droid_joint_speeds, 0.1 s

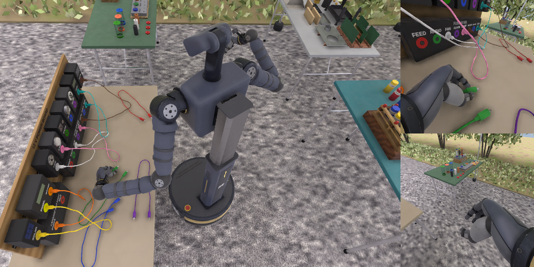R joints -19 51 46 128 74 -80 41, 408 -397 1117, 18 50 -85, 94 -34 0, 13, tips 15 27 124, 16 67 126, 6 43 74, -10 40 66, -22 39 60. L joints -32 21 55 76 96 -77 -39, 209 514 802, 23 -67 -71, -94 -33 0, 3, tips 15 -34 124, 16 -60 125, 6 -44 66, -10 -40 59, -21 -40 53. Torso joints 782. Base. Camera -515 529 2057, 43 -37 -82, -59 -80 6

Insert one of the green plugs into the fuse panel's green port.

[0.00, 0.00, -0.01, 0.00, 0.00, 0.00, 0.00, 0.87, 0.000, 0.000, 0.000, 0.000, 0.000, 0.000, 0.000, 0.000, 0.000, 0.000, 0.000, 0.000, 0.000, 0.000, 0.000, -0.33, -0.37, 0.17, 0.99, -0.26, 0.45, 0.90, 1.00, 0.010, 0.005, -0.002, 0.000, 0.000, 0.000, 0.000, 0.000, 0.000, 0.000, 0.000, 0.000, 0.000, 0.000, 0.000, 0.000, 0.000, 0.000, 0.00]
